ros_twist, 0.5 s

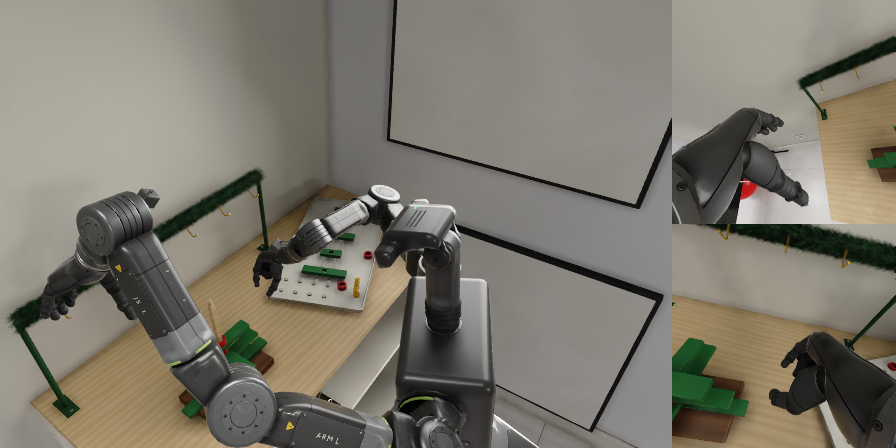R 491 -209 168, 24 36 -90, 84 -54 0, 22, tips 15 21 124, 15 73 126, 7 43 74, -10 40 66, -22 39 59. L 594 202 479, 0 0 -100, -100 0 0, 96, tips 15 12 123, 21 -106 124, 4 -106 125, -13 -107 122, -28 -104 102. Base. Camera 90 654 1031, 18 -79 -58, -98 -21 -2

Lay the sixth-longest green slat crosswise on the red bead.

right_twist: {linear: {x: -0.055, y: -0.174, z: -0.051}, angular: {x: 0.00, y: 0.00, z: -0.68}}
right_gripper: {position: 0.022}
right_thumb: {thumb_x: 0.000, thumb_y: 0.000, thumb_z: 0.000}
right_index: {index_x: 0.000, index_y: 0.000, index_z: 0.000}
right_middle: {middle_x: 0.000, middle_y: 0.000, middle_z: 0.000}
right_ring: {ring_x: 0.000, ring_y: 0.000, ring_z: 0.000}
right_little: {little_x: 0.000, little_y: 0.000, little_z: 0.000}
left_twist: {linear: {x: 0.000, y: -0.001, z: 0.000}, angular: {x: 0.00, y: 0.00, z: 0.00}}
left_gripper: {position: 0.096}
left_thumb: {thumb_x: 0.000, thumb_y: 0.000, thumb_z: 0.000}
left_index: {index_x: 0.000, index_y: 0.000, index_z: 0.000}
left_middle: {middle_x: 0.000, middle_y: 0.000, middle_z: 0.000}
left_ring: {ring_x: 0.000, ring_y: 0.000, ring_z: 0.000}
left_little: {little_x: 0.000, little_y: 0.000, little_z: 0.000}
cmd_vel: {linear: {x: 0.000, y: 0.000}, angular: {z: 0.000}}
